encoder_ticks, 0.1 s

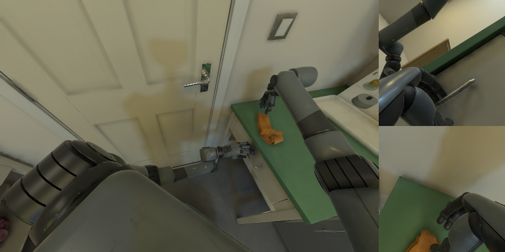R joints 68 15 -39 49 45 -74 13, 740 -49 879, -19 -9 -98, 90 38 -21, 36, tips 17 20 123, 26 73 124, 6 73 125, -15 73 121. L joints 11 9 -40 59 -17 46 30, 540 -71 713, 48 -77 -42, -23 35 -91, 36, tips 17 -20 123, 26 -73 124, 6 -73 124, -15 -73 121. Torso joints 589. Base. Camera 114 40 1338, 54 32 -78, 52 -86 0
2821,2214,1609,2608,2565,1201,2192,36,17,20,123,26,73,124,6,73,125,-15,73,121,2178,2147,1598,2716,1858,2569,2384,36,17,-20,123,26,-73,124,6,-73,124,-15,-73,121,589,0,0,2048

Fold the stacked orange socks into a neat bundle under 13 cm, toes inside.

2816,2214,1608,2608,2563,1207,2191,36,17,20,123,26,73,125,6,73,124,-15,73,121,2188,2146,1593,2708,1858,2569,2390,37,17,-20,123,26,-73,124,6,-73,124,-16,-85,123,589,0,0,2048
